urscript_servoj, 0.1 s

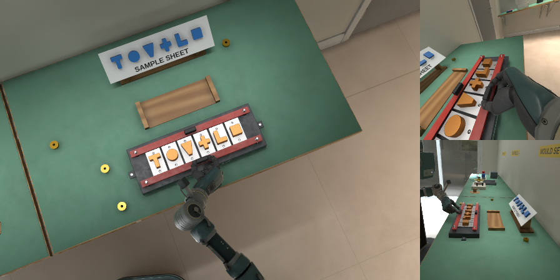R joints 9 54 -25 123 -3 -76 135, 545 -289 62, 74 24 -63, 31 -95 0, 21, tips 16 22 124, 15 71 125, 7 45 63, -10 42 56, -22 42 50. Torso joints 661. Base. Camera 213 -291 1485, 27 -2 -96, -7 -100 0
servoj([0.1562, 0.9367, -0.4446, 2.1482, -0.0550, -1.3217, 2.3485])
rq_move(199)
set_thumb([0.016, 0.022, 0.124])
set_index([0.015, 0.071, 0.125])
set_middle([0.007, 0.045, 0.063])
set_ring([-0.010, 0.042, 0.056])
set_little([-0.022, 0.042, 0.050])
set_torso([0.661])
set_base([0.000, 0.000, 0.0000])

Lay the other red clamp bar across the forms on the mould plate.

servoj([0.1572, 0.9366, -0.4421, 2.1503, -0.0500, -1.3249, 2.3452])
rq_move(239)
set_thumb([0.016, 0.039, 0.120])
set_index([0.017, 0.054, 0.121])
set_middle([0.006, 0.044, 0.063])
set_ring([-0.010, 0.043, 0.056])
set_base([0.000, 0.000, 0.0001])
